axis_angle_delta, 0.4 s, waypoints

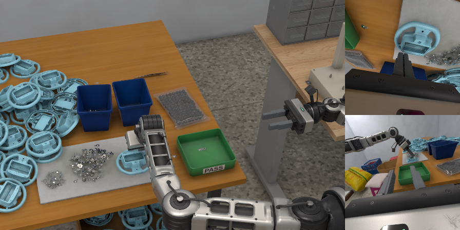R 489 103 134, 0 100 0, 100 0 0, 38. L 559 487 59, 50 0 -86, 0 100 0, 1. Camera -650 806 1304, 71 -24 -66, -30 -95 3

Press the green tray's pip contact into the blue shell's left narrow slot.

left position: -0.1 -0.1 -0.5; gripper: 0.0
